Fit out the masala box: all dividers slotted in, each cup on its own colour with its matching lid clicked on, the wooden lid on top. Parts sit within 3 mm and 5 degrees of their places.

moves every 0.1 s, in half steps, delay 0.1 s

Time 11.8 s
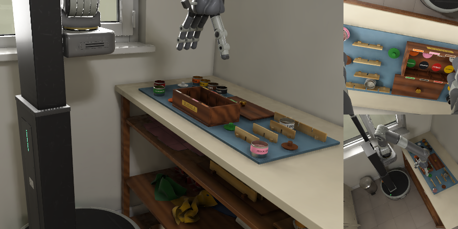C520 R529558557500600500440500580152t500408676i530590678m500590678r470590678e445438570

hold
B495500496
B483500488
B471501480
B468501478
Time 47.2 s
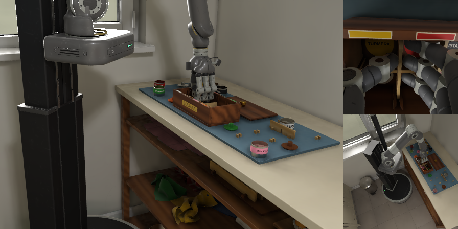C520 R534621627504600495549493413006t500484675i530514678m500514678r470514677e502463598

R500454498t500495500
R506438492500506500500t500498500m500502500e478464462
R518432482500512502500
R540452461498524504500
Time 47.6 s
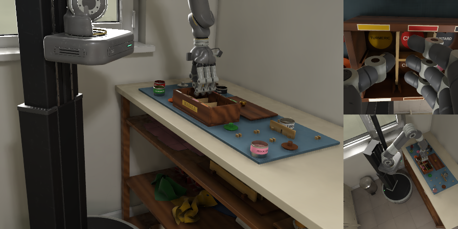C520 R535610626505600495546493412015t500479676i530518678m500518678r470518677e497457594

R563478443496540504500
R581496427496550506500
R589500419498556506500
R591500413498558506500
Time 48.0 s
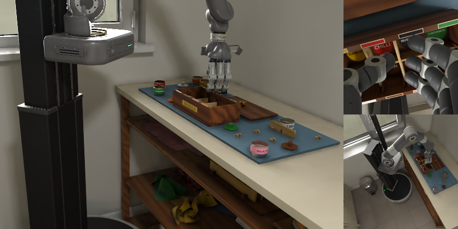C520 R549605613499600492516492402016t500479676i530518678m500518678r470518677e499457586

R591500413498558506500e543540457
R593500415498558506500
R593500413500558506500
R591500413500558506500
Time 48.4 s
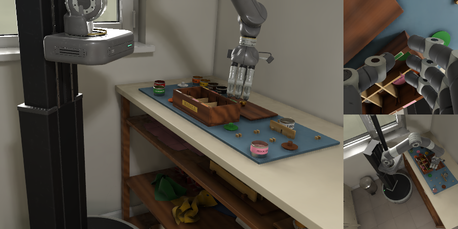C520 R570605594490599493472491404016t500479676i530518678m500518678r470518677e509465577

R591502415500558504500
R591502415502558504500
R589506413502558504500
R583528419502552504500e541596457
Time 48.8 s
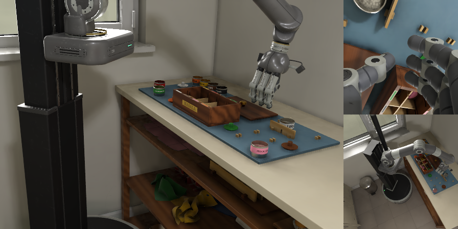C520 R590605575483599501433489426016t500479676i530518678m500518678r470518677e518479569

R573550431502546502500
R553568449502534500500
R532572472502518500500
R514556490500508498500
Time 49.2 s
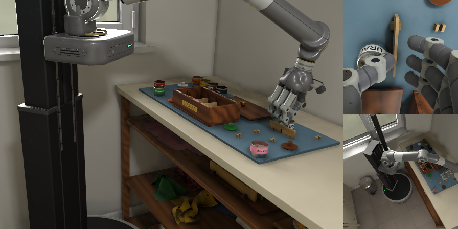C520 R603617561481598508414488450016t500479676i530518678m500518678r470518677e527502562

R506536498
R502516500
hold
hold
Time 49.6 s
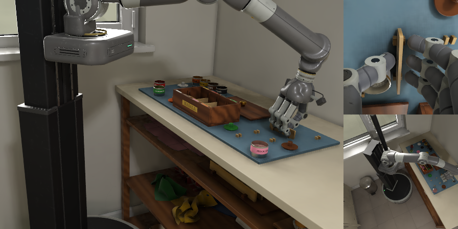C520 R605624561482598508413488452016t500479676i530518678m500518678r470518677e529511561

hold
hold
Rt500503500i500498500m500497500r500498500
Rt500504500i500496500m500495500r500496500
Rt500504500
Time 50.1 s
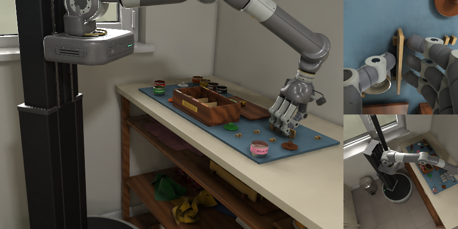C520 R605624561483598508413488452013t500481676i530517678m500517678r470517677e529511561

Rt500504500i500496500m500495500r500496500
Rt500504500i500496500m500495500r500496500
Rt500504500i500496500m500495500
Rt500501500i500496500m500495500r500496500
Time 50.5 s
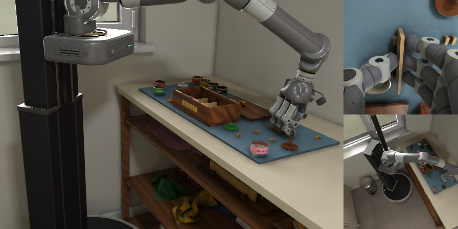C520 R605624561483598508413489452003t500485676i530512678m500511678r470512678e529510561

Rt500499500i500496500m500500499r500496500
Ri500496500m500501499r500501500
Rt500511496i500497499m500494498r500497499
Rt500523490i500492496m500488496r500491496
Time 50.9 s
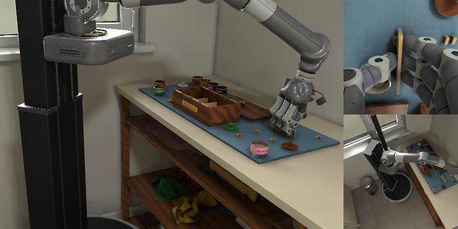C520 R605623561483598508413489452004t500484676i530509678m500511678r470511678e529510561

Rt500531483i500487493m500483493r500485493
R500498500t500529484i500486493r500485493
R498478502m500482492r500484493
R496454504500498500500
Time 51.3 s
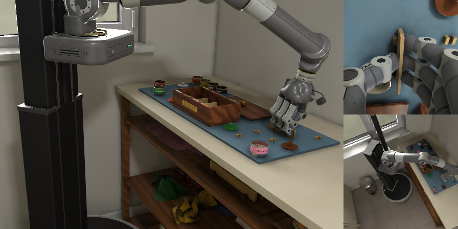C520 R605623561483598508413488452000t500488675i530509677m500509678r470510678e529510561

R480428514500484500500
R460416529500468500500
R439426545498450498500
R423446555496438498500e454392525
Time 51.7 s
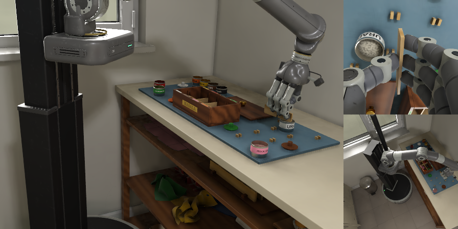C520 R599608565483598504423489438000t500488675i530509677m500509678r470510677e525495563

R411468565496428498500e450402527
R401486571496420496500e448410531
R393496573498416496500
R391498575498414496500
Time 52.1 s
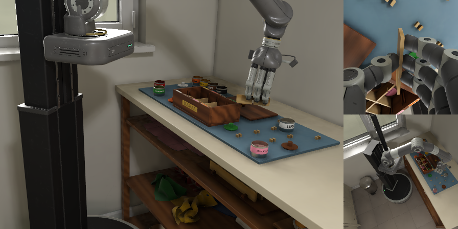C520 R578602579488599493469489406000t500488675i530509677m500509678r470510677e514472569

R393500571498416496500
R397500569500420496500
R413500559502432496500
R437498541502450498500
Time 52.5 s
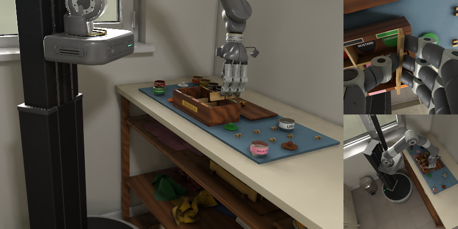C520 R558602593498599487524488404000t500488675i530509677m500509678r470510677e502457576

R464500524500472500500e486488500
R486500510500490502500e498498494
R498500500
hold
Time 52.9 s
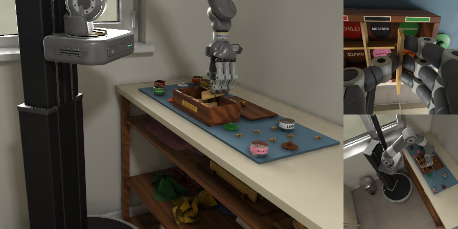C520 R549602599502599487547488413000t500488675i530509677m500509678r470510677e497453578

hold
R502514500
R502526502498500502500
R500528502496500506500
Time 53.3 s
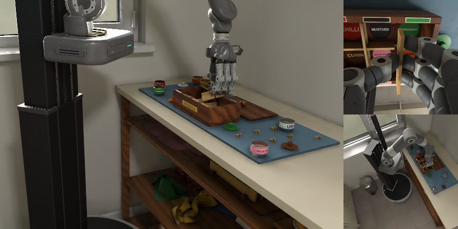C520 R549604599501599487547488413000t500488675i530509677m500509678r470510677e498454578

R500526502494500508500
R502530502494500512500
R504540502492500512500
R504548500494500508500
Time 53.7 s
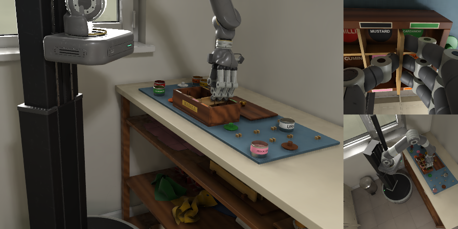C520 R549610600494598483548488413000t500488675i530509677m500509678r470510677e504461580

R502550500
R500540500
R500528500502500500500
R502518500t500527485m500481491r500485493
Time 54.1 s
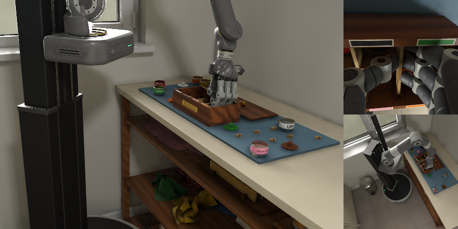C520 R549620600491598481548488413000t500488675i530509677m500509678r470510677e511469583

R502514500
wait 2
Rt500521489i500489495m500486494r500489495
Rt500507497i500496498m500495498r500496498
R502502500t500499500i500501500m500501500r500501500
R502500500t500498500i500502500m500502500r500502500
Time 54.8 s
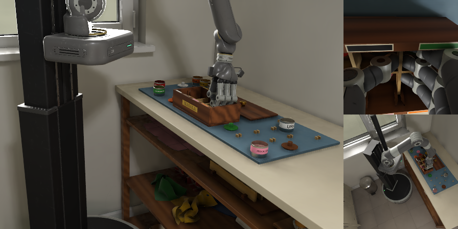C520 R549622600492598482548488413000t500486675i530509677m500510678r470511678e511470584

R502498500t500497500i500503500m500503500r500503500
R502494500t500496500i500505500m500504500r500504500
R502476500t500494500i500509500m500507500r500505500
R502456500i500509500r500504500
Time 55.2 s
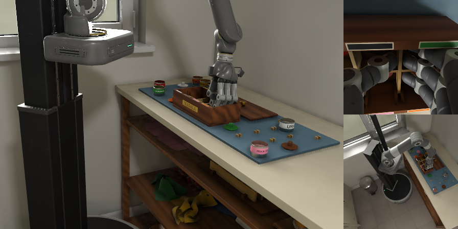C520 R549621600491598482548488413008t500483676i530513677m500514678r470515678e511470583

R500438500t500497500i500508501r500503500
R498428500t500499500i500503501
R498438500i500499500e472464482
R500458500i500498500
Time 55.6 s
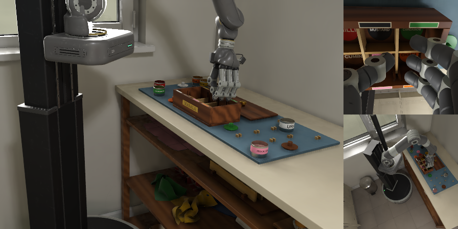C520 R549607600492598482548488413016t500479676i530521678m500518678r470518678e505462581

R502480498i500498500
R500494500
hold
hold
Rr500501501
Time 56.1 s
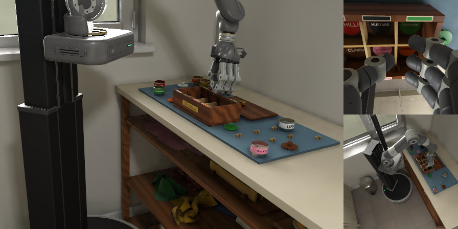C520 R549603600491598482548488413016t500479676i530519678m500519678r470518678e502458579

Rt500490504i500514504m500510503r500515504
Rt500467508i500548506m500533507r500548506
Rt500443504i500579494m500556503r500579494
Rt500443498i500584477m500556497r500584477
